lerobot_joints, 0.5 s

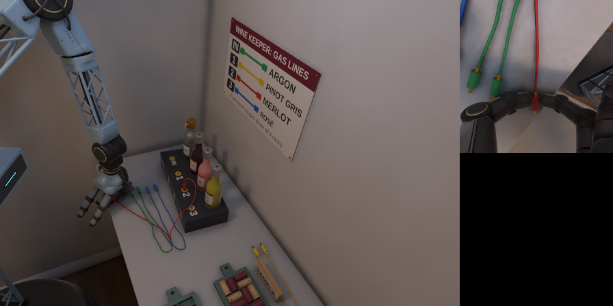R joints -63 53 -17 128 -97 -18 -86, 353 350 3, -8 2 -100, -57 -82 3, 10, tips 0 -19 157, 30 122 160, 0 14 160, -30 125 157. Torso joints 601. Base. Camera 677 -432 942, 10 76 -64, 99 -3 12
{"j1.pos": -62.9, "j2.pos": 53.1, "j3.pos": -16.6, "j4.pos": 127.9, "j5.pos": -96.7, "j6.pos": -17.5, "j7.pos": -85.9, "grip.pos": 6, "thumb_x.pos": 0.0, "thumb_y.pos": -19.1, "thumb_z.pos": 157.0, "index_x.pos": 30.3, "index_y.pos": 121.7, "index_z.pos": 159.7, "middle_x.pos": 0.0, "middle_y.pos": 13.8, "middle_z.pos": 159.7, "ring_x.pos": -30.3, "ring_y.pos": 124.6, "ring_z.pos": 157.0, "t1.pos": 601.0, "forward.pos": 0.0, "left.pos": 0.0, "turn_left.pos": 0.0}

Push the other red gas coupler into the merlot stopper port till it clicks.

{"j1.pos": -63.0, "j2.pos": 53.5, "j3.pos": -16.6, "j4.pos": 127.7, "j5.pos": -97.0, "j6.pos": -17.7, "j7.pos": -85.5, "grip.pos": 0, "thumb_x.pos": 0.0, "thumb_y.pos": -6.2, "thumb_z.pos": 150.5, "index_x.pos": 30.3, "index_y.pos": 109.0, "index_z.pos": 169.5, "middle_x.pos": 0.0, "middle_y.pos": -6.2, "middle_z.pos": 147.6, "ring_x.pos": -30.3, "ring_y.pos": 110.1, "ring_z.pos": 168.6, "t1.pos": 600.8, "forward.pos": 0.2, "left.pos": 0.0, "turn_left.pos": 0.0}
